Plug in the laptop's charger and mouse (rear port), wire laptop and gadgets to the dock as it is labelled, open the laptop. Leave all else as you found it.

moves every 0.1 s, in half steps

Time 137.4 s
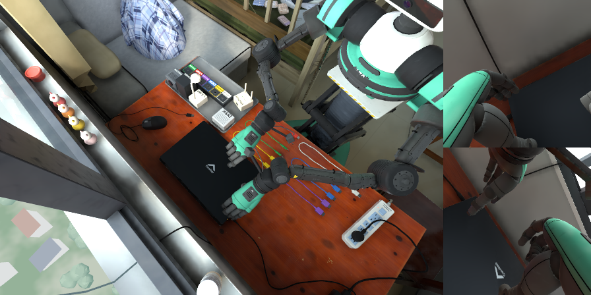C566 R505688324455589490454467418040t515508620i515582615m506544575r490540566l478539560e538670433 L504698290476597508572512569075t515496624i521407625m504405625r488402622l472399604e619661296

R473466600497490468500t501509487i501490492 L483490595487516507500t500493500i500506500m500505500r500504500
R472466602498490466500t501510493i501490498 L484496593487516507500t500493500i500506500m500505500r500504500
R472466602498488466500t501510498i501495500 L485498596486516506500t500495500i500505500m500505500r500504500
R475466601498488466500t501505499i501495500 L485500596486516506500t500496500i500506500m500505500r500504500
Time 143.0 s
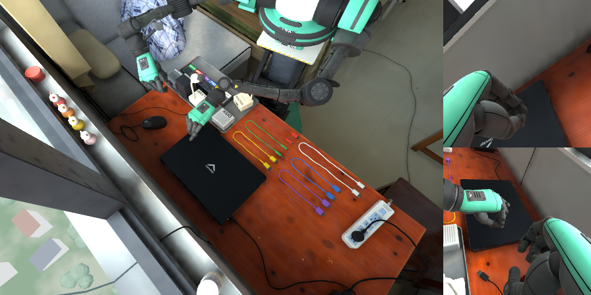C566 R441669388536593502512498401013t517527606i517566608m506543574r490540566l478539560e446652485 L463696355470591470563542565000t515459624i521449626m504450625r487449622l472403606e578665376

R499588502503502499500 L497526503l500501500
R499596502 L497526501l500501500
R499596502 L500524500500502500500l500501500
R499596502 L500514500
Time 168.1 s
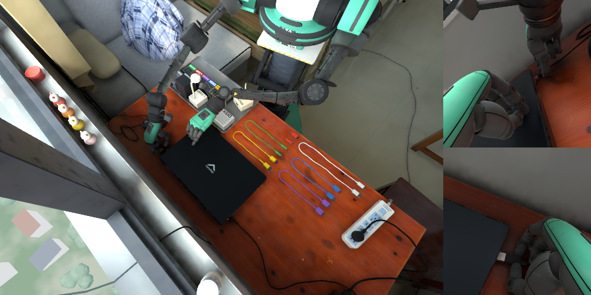C566 R431717343530593480430507429005t517533607i520559609m506546562r490543556l478542551e462667450 L462709356469590469563544564000t513453621i525449624m502451624r487449622l472411609e577670380

R499502497491500510500 Lt498504501i499502499m500499502
R500500500491502508500 Lt502483491i497513495m501505499l501500500
R501500498497500503500 Lt506466476i496523488m502510495l501501500
R503502499503500497500 Lt508461469i494523487m502513493
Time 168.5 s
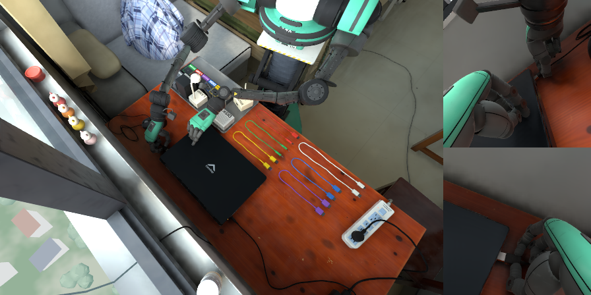C566 R431717343526593475430500429005t517533607i520558609m506546562r490543556l478542551e461669454 L462709356469590469563544564000t514448618i525455622m502451624r487449622l472411609e577670380

R501506498509500492500 Lt507473478i497516490l500501500
R499506497510500488500t502506498 Lt507482487i499517490l500502501
R497506495509500492500t502508497i501488493 Lt506483487m501513493
Rt502505498i501490494
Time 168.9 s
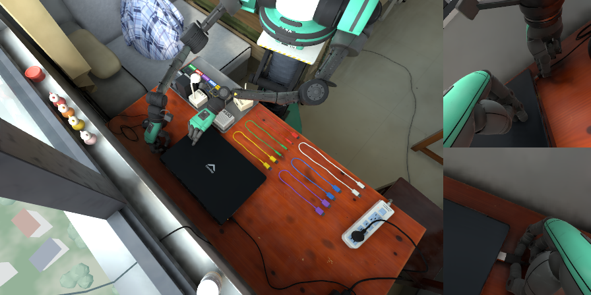C566 R431717343531593480430508429005t517533607i519558609m506546562r490543556l478542551e462667450 L462709356469590470563543564000t515434610i520460620m504451624r487449622l472413610e577670380

R498502493503500497500t502507497i501489493 Lt505483487i499517489l501500500
R500502494504500495500t502509496i502488492 Lt504488493i500514491m501510495l501498499
R500502492506500494500t502511495i502487491 Lt503493498i501510493m500508496
R500504492508500494500t502513494i503485490 Lt501499502i502507495m499506497
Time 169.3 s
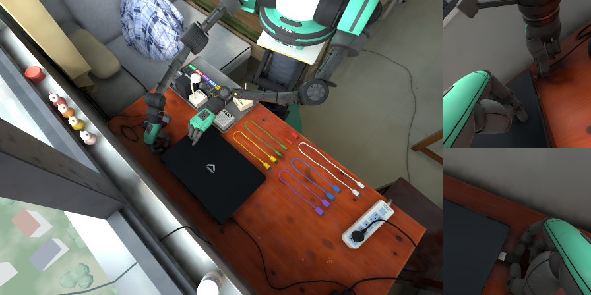C566 R431717343534593483430512429005t518532607i521558608m506546562r490543556l478542551e463666447 L462709356469590470563543564000t513433611i520459620m503451623r488449622l472414610e577670380

R504504493503500499500t502514492i501484489 Lt500506507i503502498m499503499l500497499
R506504495494500505500t503516492 Lt501512510i505498500m500500501l500495499
R506504495491500510500 Lt500520512i505495501m500498502
R504502493491500510500 Lt498522509i503493502m500497503
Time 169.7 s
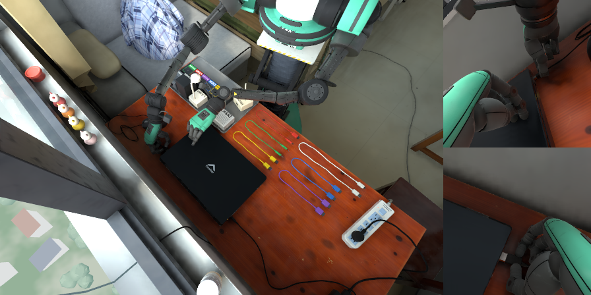C566 R431717343532593481430509429005t516532607i519558608m506546562r490543556l478542551e463667449 L462709356469590470563543564000t513439619i523457619m502452622r487449622l472411609e577670380

R505502491t504516491 Lt497519506i502493502m500496503
R505504491501500498500 Lt497515505i501496502m500497503
R505504491506500495500 Lt496512504i501498501
R505504491506500495500
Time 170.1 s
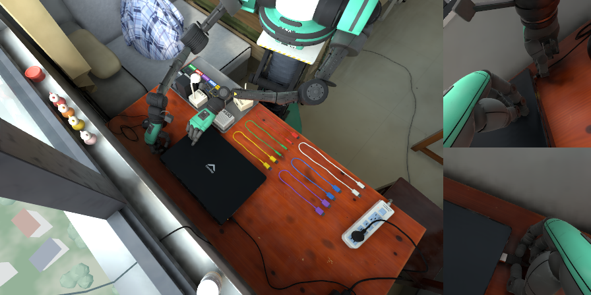C566 R431717342531593480430508429005t516532607i519558608m506546562r490543556l478542551e463667449 L462709356469590469563543564000t514445622i525453621m503451622r487449622l472410609e577670380

Lt496512503
R504502493501500498500 Li501498501
hold
Li502498501
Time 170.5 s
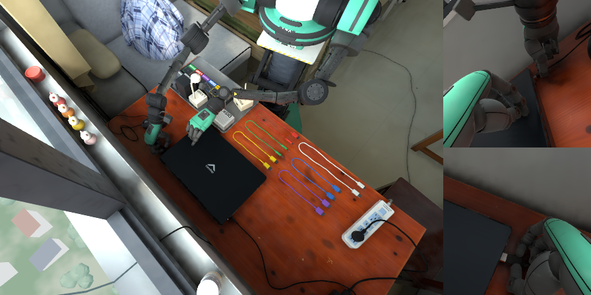C566 R431717342532593482430510429005t516532607i519558608m506546562r490543556l478542551e463666448 L462709356469590469563543564000t515445621i525453621m503451622r487449622l472410609e577670380

Rt505517490i503483488m500499501
Rt506525483i505476481r500500501l501499501 Lt495511504
R506502494500502500500t507530478i507473476l501499500 Lt495511504
R506502494503504499500t507531477i507472475
R504500493503504499500r500500499
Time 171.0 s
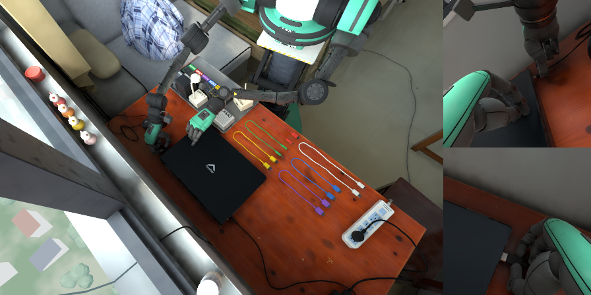C566 R432717343532593481429510430004t516533607i519558608m506545563r490543557l478542551e463666448 L462709356469590469563543564000t515446622i526452621m503451622r487449622l472410609e577670380

R503502490504504495500 Lt497500499i499503499m500500501l500501500
R502506492507502492500 Lt500484489i496509497m501505499l501502501
R504504493503500497500 Lt504472477i496517493m501509497l501503501
R506504495496500507500 Lt506467469i495521489m502513495l500504501
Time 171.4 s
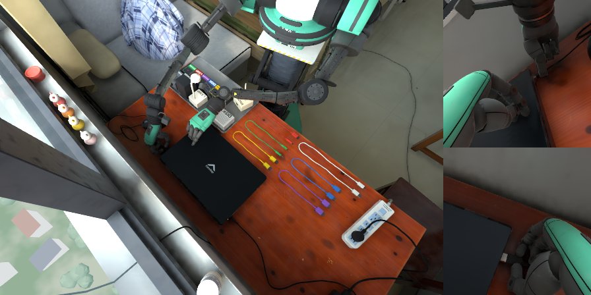C566 R432717342535592484428515432004t515533607i518559608m506545563r490543556l478541551e463665446 L462709356469590469563544564000t514434614i524455621m502452622r487449622l472412609e577670380

R506502495490500513500 Lt506479479i496521488l500502501
R506502495487500515500 Lt508484486i500521487
R502502492492500506500 Lt507485487m502511494l501500500
R500504492501500498500 Lt505486488m501510495l501500500
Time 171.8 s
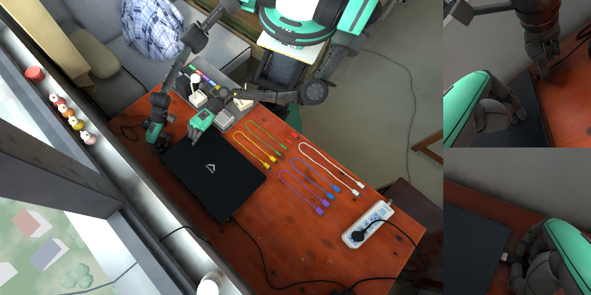C566 R432717342528593477428504431004t515534607i518559608m506545563r490543556l478541551e462669451 L462709356469590470563543564000t514430610i520457621m504456621r488449622l472413610e577670380

R502504492506500494500 Lt503490494i501517490m501505498
R504504493507500492500 Lt502496499i502514492m499501500l500499500
R504502493504500495500 Lt501501503i503510494m498498501l500498499
R504502493499500502500 Lt501507507i503504497m498496503
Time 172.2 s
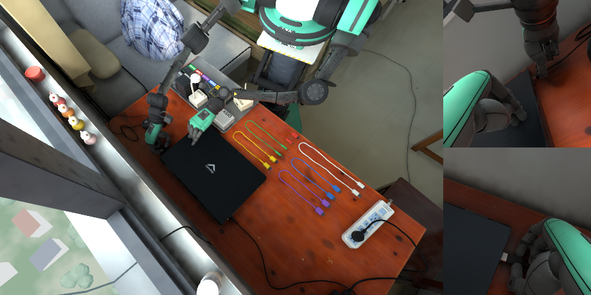C566 R432717343532593480428510431004t515534607i518559608m506545563r490543556l478541551e463667449 L462709356469590470563543564000t511430611i519457621m504459619r488449622l472413610e577670380

R505502491499500502500 Lt501514511i506502499m498494504l501498499
R505502489503500499500 Lt499521513i506498500m497492505l501496499
R506504487504500495500 Lt497523509i503495501m497491505
R510504487504500495500 Lt497521507i503494502l500496499
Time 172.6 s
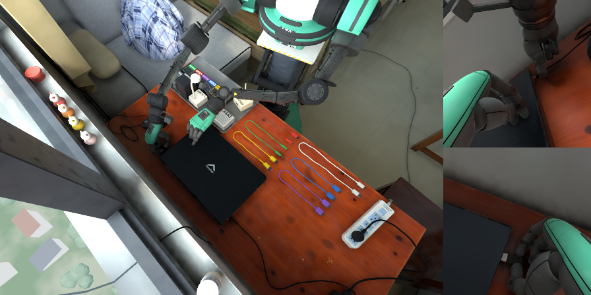C566 R432717342532593481428511432004t515534607i518559608m506545563r490543556l478541551e463667448 L462709356469590470563543564000t514441620i524456620m504457619r487449622l472411609e577670380

R512502487 Lt497515505
R514504490499502502500 Lt496510503i501498501
R514504488497502503500
R515504486494502505500 Lt496511503i502497501
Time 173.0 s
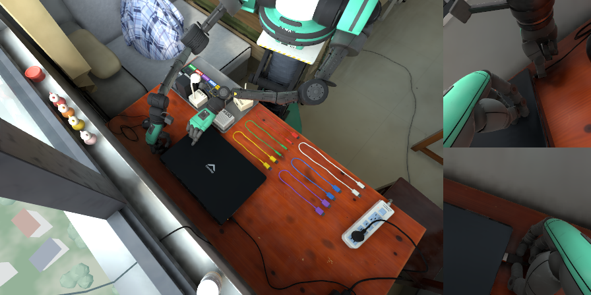C566 R432717342532593481427511433003t515534607i518560608m506545563r490543556l478541551e463667448 L462709357469590470564543564000t514445621i525454620m504456619r487449622l472410609e577670380

R515504484497500501500 Lt496510503i502498501
R516504482501500498500
R517504480503500497500
R520504481
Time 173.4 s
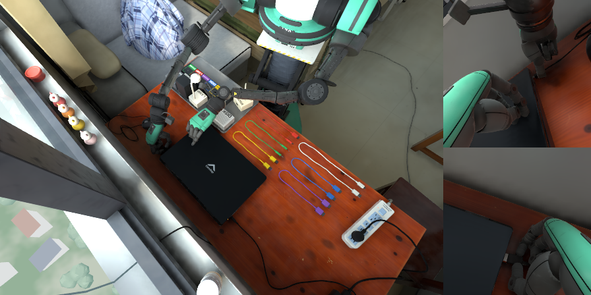C566 R433717342531593480426510434003t515534607i518560608m506545563r490543556l478541551e463667448 L462709357470590470564543564000t514445621i525454620m504456619r487449622l472410609e577670380

R521504479501502498500
R524504478
hold
R512504487
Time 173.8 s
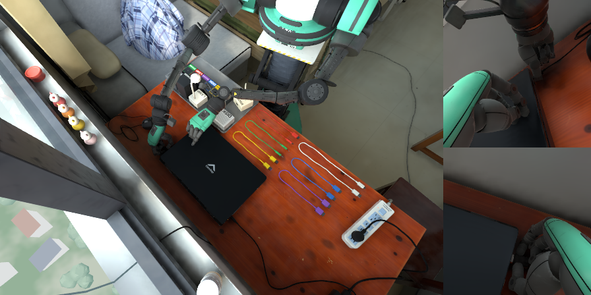C566 R435717341531593480425511435003t514535606i518561608m506545563r490543556l478541551e464667447 L462709357469590470563543564000t514445621i525454620m504456619r487449622l472410609e577670380

Rt508528478i508469475
hold
hold
R504504495t505520488i505477486
R501502498t501505498i501494498
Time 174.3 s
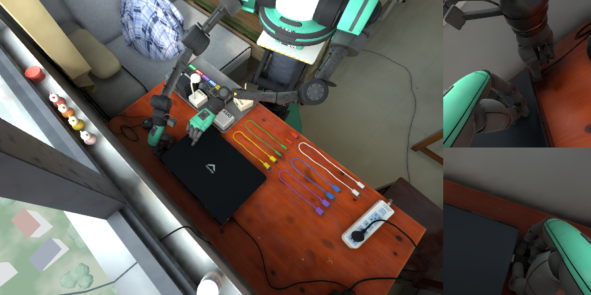C566 R435717340531593479425511435003t515535606i518560609m506545563r490543556l478541551e464668447 L462709356469590470563543564000t514445621i525454620m504456619r487449622l472410609e577670380

R501504498t500499500i500501500
R501504498t500498500
Ri500503500
Rt500497500i499503500
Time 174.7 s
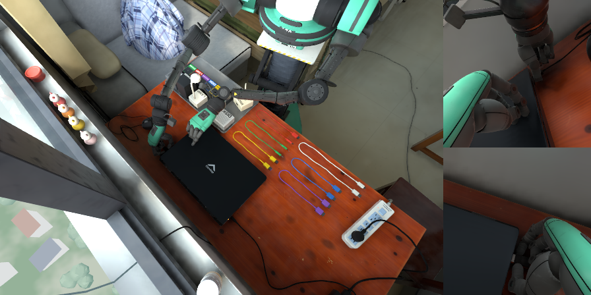C566 R435717340531593479425511434006t514533606i518562609m506545563r490543556l478541551e464668448 L462709356469590470563543564000t514445621i525454620m504456619r487449622l472410609e577670380

Rt501494500i499505499m500499503r500499502l500499501
Rt502495500i500503499m500500506r500497503l500498505
Rm500500506r500498506
Rt502500500m500500506r500499504
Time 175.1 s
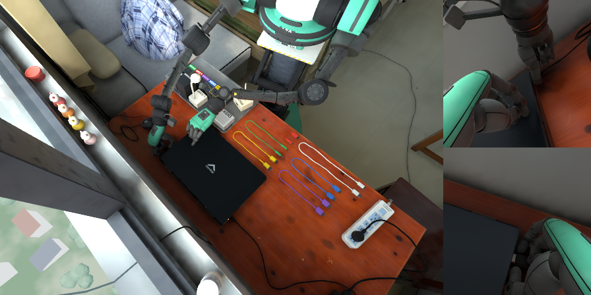C566 R435717340531593480425511434013t516528606i517566608m506544567r490541558l478540554e464668448 L462709356469590470563543564000t514445621i525454620m504456619r487449622l472410609e577670380

R496504501497498501500m500499505l501500502
R493506502495496503500m500499504r500500502l501500502
R490506505492496504500r500500502
R490506505491496503500r500500502l500500502
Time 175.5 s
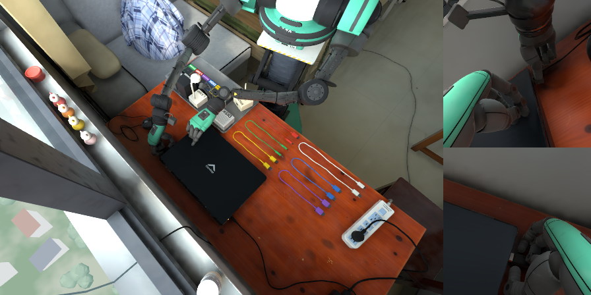C566 R434718341530593477426507433012t517528606i518566608m506543574r490540563l479539557e463669450 L462709356469590470563543564000t514445621i525454620m504456619r487449622l472410609e577670380

R489506507491494503500r500500502e488506524
R492508506491494503500r500500502l500500502e489504522
R491506503493494502500r500500502
R493506502496496501500
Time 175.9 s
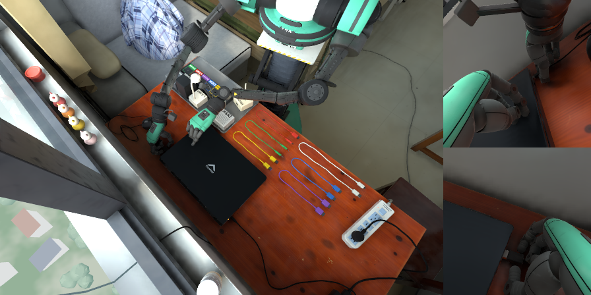C566 R432719342529592472429501429012t517528606i518566608m506543574r490540565l478539559e461670454 L462709356469590470563543564000t514445621i525454620m504456619r487449622l472410609e577670380

R496504501
R498504499498500499500
R499502497
hold
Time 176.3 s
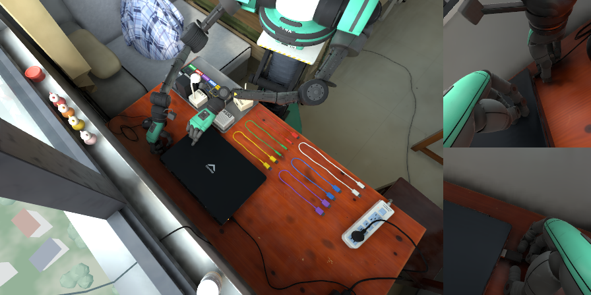C566 R432719343529591471430500429012t517528606i518566608m506543574r490540566l478539560e461670455 L462709356469590470563543564000t514445621i525454620m504456619r487449622l472410609e577670380

hold
hold
R501502498
hold
R499504497
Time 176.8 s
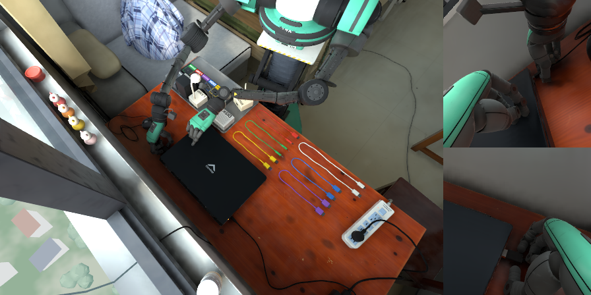C566 R432719343529591471430500429012t517528606i518566608m506543574r490540566l478539560e461670455 L462709356469590470563543564000t514445621i525454620m504456619r487449622l472410609e577670380

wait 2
Rt500501500i500499500
Rt500505500i500495500
hold
Ri500495500
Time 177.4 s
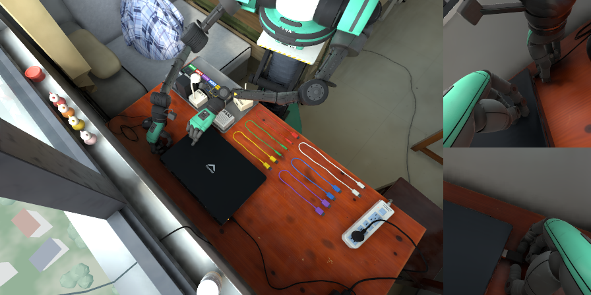C566 R432719343529591471430500429006t517532606i518563608m506543574r490540566l478539560e461670455 L462709356469590470563543564000t514445621i525454620m504456619r487449622l472410609e577670380

Ri501495500
Ri500497500
Rt501501498i501496497
Rt501508495i502491494m500500498r500500497l501500497
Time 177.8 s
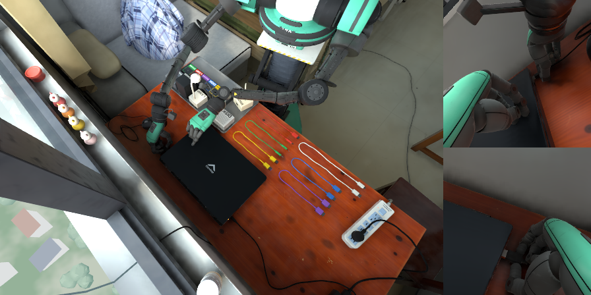C566 R432719343529591471430500429004t517532606i518560608m506543574r490540566l478539560e461670455 L462709356469590470563543564000t514445621i525454620m504456619r487449622l472410609e577670380

Rt502514492i503486491m500500497
Rt502515493i503485492m500500497r500500497 Lt497510503
Rm500500497r500500497l501501498 Lm497493506
Rm500500497l501501498
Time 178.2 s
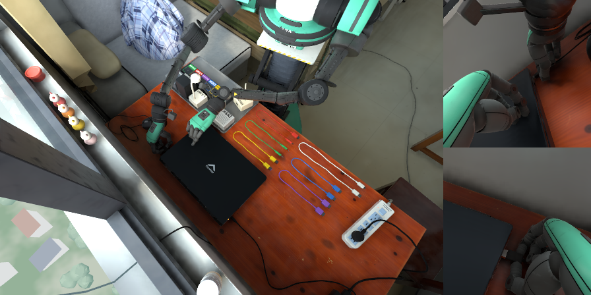C566 R432719343529591471430500429002t518534605i518558607m506543570r490540562l479539556e461670455 L462709356469590470563543564000t514445621i525454620m504456619r487449622l472410609e577670380

Ri503485492m500500497r500500497l500501498
Rm500500497r500500497l500500498
L501524496
Rm500500497r500501497l500501498 L501526496
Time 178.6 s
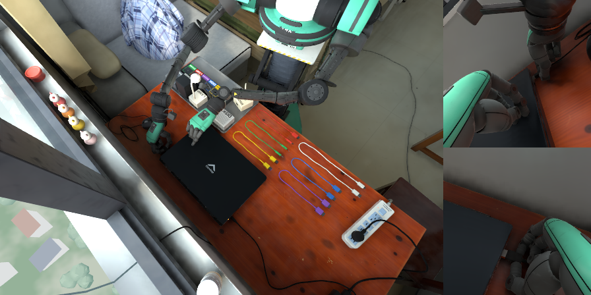C566 R432719343529591471430500429002t518534605i519558607m506543566r490540559l479540554e461670455 L462709356469590470564543564000t514445621i525454620m504456619r487449622l472410609e577670380

L501528496
L501530496t496510503
Rm500501498r500501499l500501498 L501532496
L501534496
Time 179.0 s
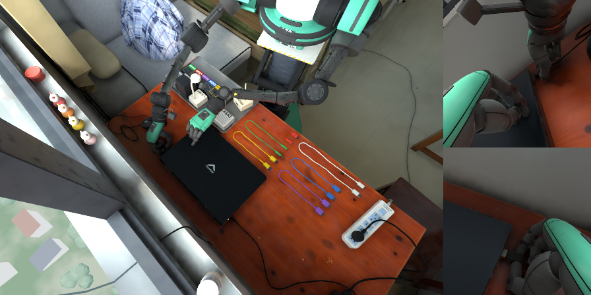C566 R432719343529591471430500429002t518534605i519558608m506544563r490541557l478542551e461670455 L462709356469590470563543564000t514445620i525454620m504456619r487449622l472410609e577670380

hold
Rm500501499r499502499
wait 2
Rt502519489i504481487m500500501l500500501
Rt503527481i506474479r500500501
Rt504528480i507474478
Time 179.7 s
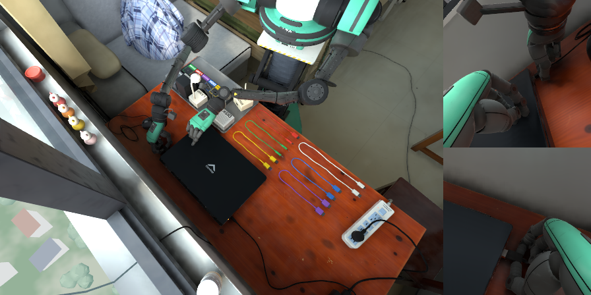C566 R432719343529591471430500429002t518535605i518558607m506545563r490543556l478542551e461670455 L462709356469590470563543564000t514445620i525454620m504456619r487449622l472410609e577670380

Rt504528480i507472478
R497502495499500502500i507472478r500500499
R500502494500500500500t504527481m500500499 Lt496509504
R502504494
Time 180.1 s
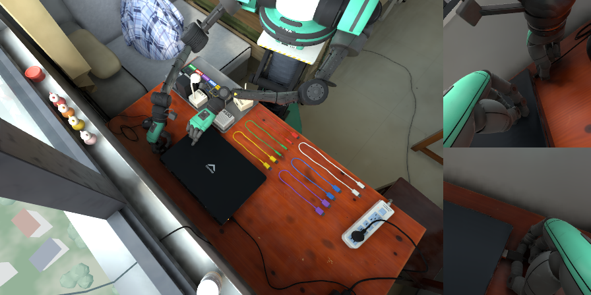C566 R432719342528591471430499429001t517536605i518559607m506545563r490543556l478542551e462670455 L462709356469590469563543564000t514445620i525454620m504456619r487449622l472410609e577670380

R502504492503502499500
R505504491503502499500 L501534496
R507504492501502498500 Lt496511503i502497502
R509504490500502500500 Lt496511502
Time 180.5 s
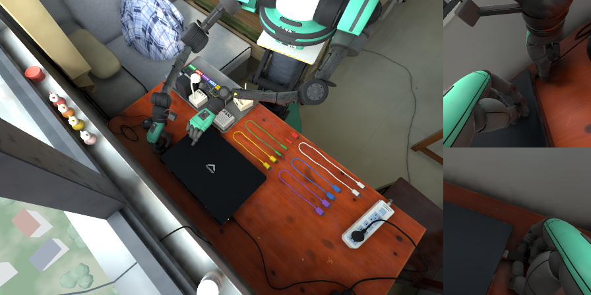C566 R433719342529591471429500430001t516536604i518559607m506545562r490543556l478542551e462670454 L462709356469590469563543564000t514445621i525454620m504456619r487449622l472410609e577670380

R512506489499502502500
R512506487 Lt496510502i502498501
R512506487500502500500
R515504486501502498500t507524484i508470476l501500499 Lt495509504
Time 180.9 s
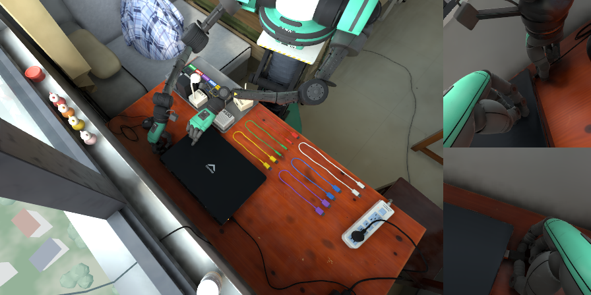C566 R433719342527591470427499432000t515538603i518560608m506545562r490543556l478542551e462671454 L462709356469590469563543564000t514445620i525454620m504456619r487449622l472410609e577670380

R517504486
R519504485501500498500t507525483i507470477
R520504483
R522504482500500500500
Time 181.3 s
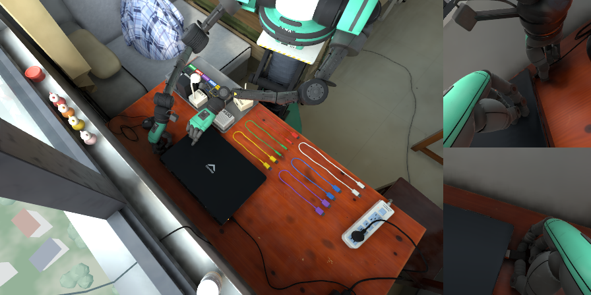C566 R433719342527591469425500434000t514539603i518561608m506545562r490543556l478542550e462671454 L462709356469590469563543564000t514445621i525454620m504456619r487449622l472410609e577670380

R523504480500500500500
R525504481500500500500 Lt496509503
R526504479t508522485
R526504479500498500500
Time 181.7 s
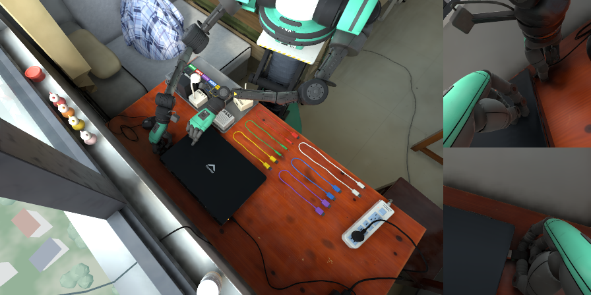C566 R434719342526591468424500435000t512540602i518562608m506545562r490543556l478542550e463672454 L462709356469590469563543564000t514445621i525454620m504456619r487449622l472410609e577670380

Lt496510504i503497502
hold
hold
R514504490t509520487i507470478m500500501l500500501 Lt498500500i501502501m498495505
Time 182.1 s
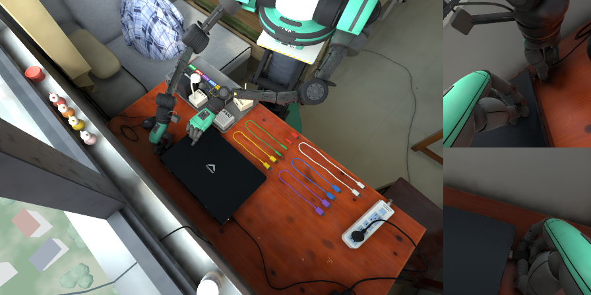C566 R434719341526591468423499436000t512541601i518562608m506545562r490543556l478542550e463672454 L462709356469590469563543564000t514445622i525454620m504456619r487449622l472410609e577670380

R507504498t508512495i505478487m500499504r500498502l500500502 Lt500486491i499507498m498499503l501501500
R504504499502498501500t506497503i501493496m500500507r500498506l501497504 Lt502483488i497508498m499500502
Rt505488505i500503500m500499510r500497507l501498505 Lt500499498i498502501m499497504
Rt504488505i499505500r500499507 Lt507474474i496520490m500506498l500504501
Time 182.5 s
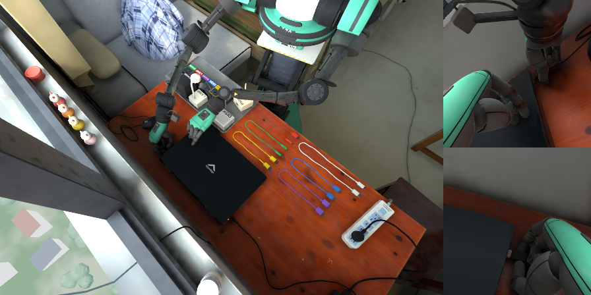C566 R435719342526591468424500435003t516535605i518562607m506544569r490540561l479540555e462672455 L462709356468590470563544564000t514436616i524456622m504457620r487449622l473411609e577670380

Rt503490503i499505500m500500502r500500505l500500502 Lt507475476i496519489
Rt501497500m500500502r500500502l500500502 Lt506476477i497521487m500507496l500504501
Rt500500499r500500502 Lt505479481i498523486
R497506497t499501499i500499500r500500501l500500502 Lt504484487i499519488m499501500
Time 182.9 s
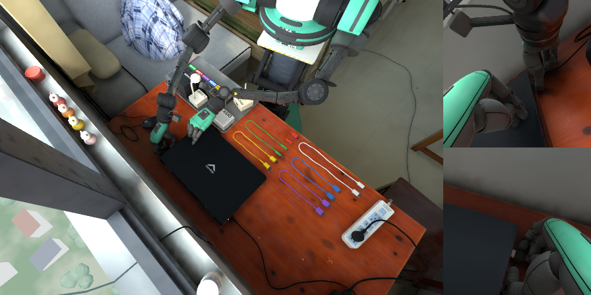C566 R435719342526591469424499435014t518527607i517567608m506544573r490540565l478540557e463672455 L461709357468590470563544564000t515433613i521456622m505461618r487449622l472415610e577670380

Lt503489493i500515491m498498502l501500500
R497506497 Lt501495499i501511493m498496503l500499500
R494508498 Lt500502503i501505496m497494503
Rl501499501 Lt502508507i504503497m496492504l500498500
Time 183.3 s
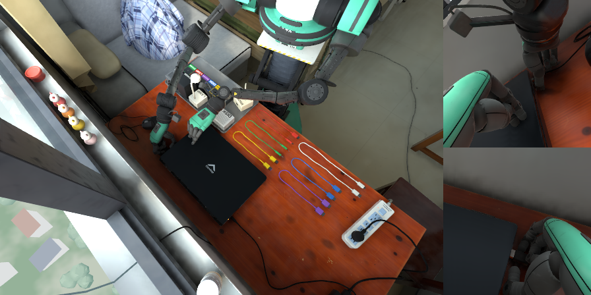C566 R435719342526591469424499435013t518527606i517566608m506543574r490540566l478540559e462672455 L461709357468590470563544564000t511433613i519457621m505460618r487449622l472414610e577670380

Rt499501500 Lt500517509i505499499m496490505l500498499
Lt498522509i501495501m496490505l501498499
Lt497520507i501495502l501497499
Rt499501501 Lt498513504i501496502
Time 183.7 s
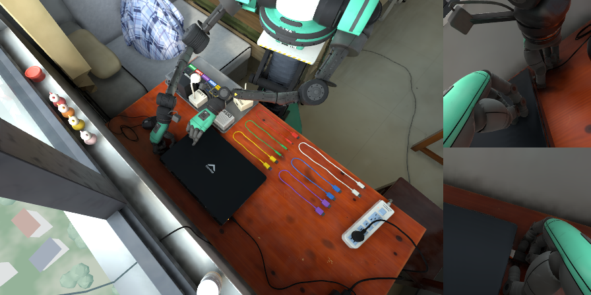C566 R435719342526591469424499435012t518528606i517566608m506543574r490540566l479539560e462672455 L462710356469590470563543564000t514444620i524454619m504456618r487448622l472413610e577670380

R494506498 Li501497502l500496499
R489506501
R486506504 Lt497512503
R484506505 Lt497511505i502497502
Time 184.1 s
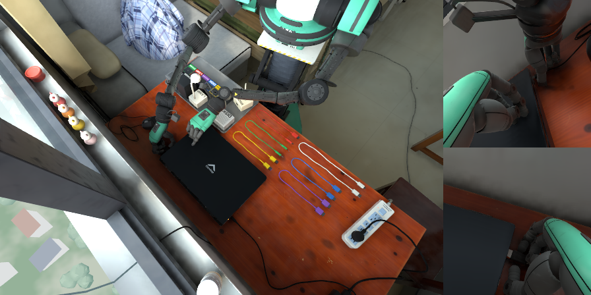C566 R434719342526591469424499435011t518529607i517566608m506543574r490540566l479539560e462672455 L462710357469590470563543564000t514444620i524454620m504456618r487448622l472410609e577670380

R484506505t498499500 Lt497512504
R483506507 Lt497511505
R483506507
R484504505 Lt496511504i502497502
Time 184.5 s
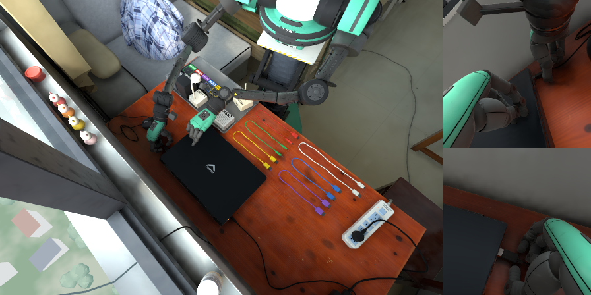C566 R431719344526591469424500435012t517528606i517566608m506543574r490540566l479539560e461671457 L462710356469590470563543564000t514444621i524454619m504456618r487448622l472410609e577670380

R486504504
R489504503
hold
Rt500499500 Li502497502
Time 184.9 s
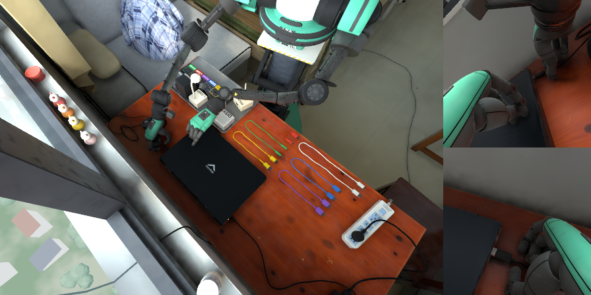C566 R429719345526591469424500435012t516528606i517566608m506543574r490540566l479539560e461671457 L462710356469590470563543564000t514444621i524454619m504456618r487448622l472410609e577670380

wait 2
Rt501504500i500496500
Rt501505500i500495500 Li503497502
Ri501495500
Ri501495500
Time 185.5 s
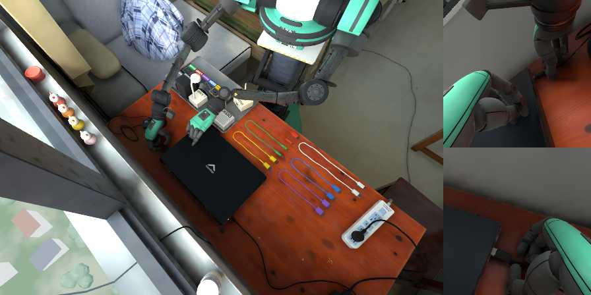C566 R429719345526591469424499435006t517532606i518562608m506543574r490540566l479539560e461671457 L462710356469590470563543564000t514444622i525454619m504456618r487449622l472410609e577670380

Rt500501500i500495500
Rt500502500i500495500
Rt500503500i500495500
Rt500503500i500495500
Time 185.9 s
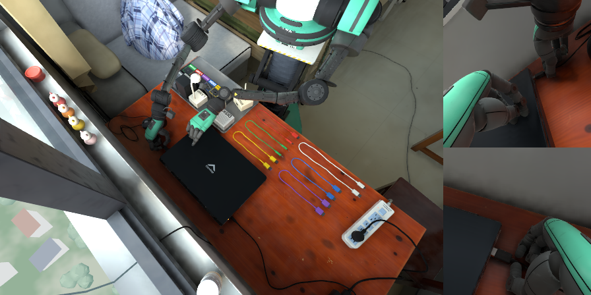C566 R429719345526591469424499435002t517533606i518557608m506543574r490540566l479539560e461671457 L462710356469590470563543564000t514444622i525454619m504456618r487449622l472410609e577670380

Rt500503500i500495500
Rt500503500i500496500
Rt500503500
Rt501501499i501497498
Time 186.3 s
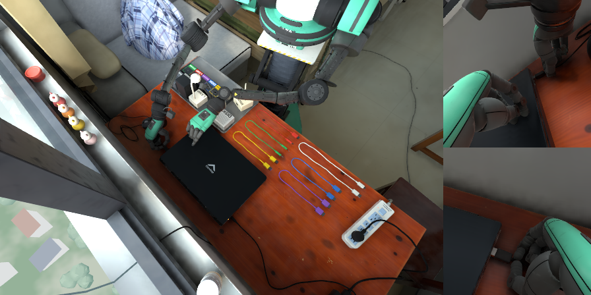C566 R429719345526591469424499435000t517536607i519552609m506543574r490540566l479539560e461671457 L462710356469590470563543564000t514444622i525454619m504456618r487449622l472410609e577670380

Rt501504497i501495496m500500498r500500498l500501498
Rm500500497r500500497l500500497
Rm500500497
Ri501495498m500500497r500500497l500500498 Lt496511502i502497502
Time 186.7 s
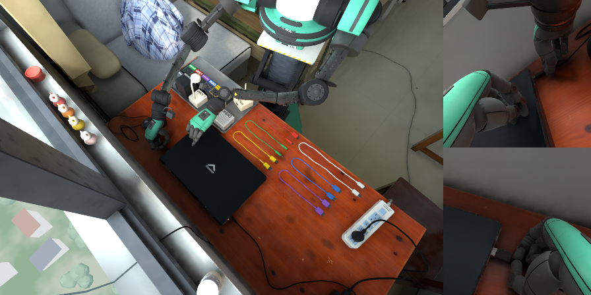C566 R429719345526591469424499435000t518537606i519551607m507543572r490540564l479539557e461671457 L462710356469590470563543564000t514444622i525454619m504456618r487449622l472410609e577670380

Rm500500497l500501498 Lt496511503
Rr500501498
Rm500500498 Lm496492506
Rr500501499 Lt496511503
R497502497
